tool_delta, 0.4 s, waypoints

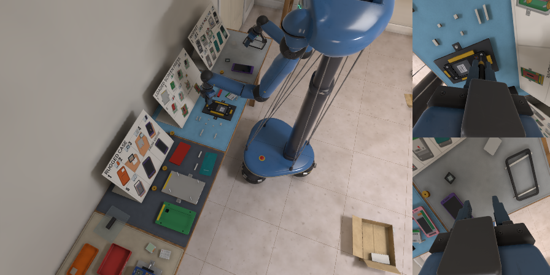R 244 1373 1611, -27 93 24, 65 -1 76, 50. L -44 1425 1141, 0 100 0, -59 0 81, 16. Base. Camera 1518, -3 85 52, 100 4 0

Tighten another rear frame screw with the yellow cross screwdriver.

R501499500500500500500 L501500504500500611484 B500500500
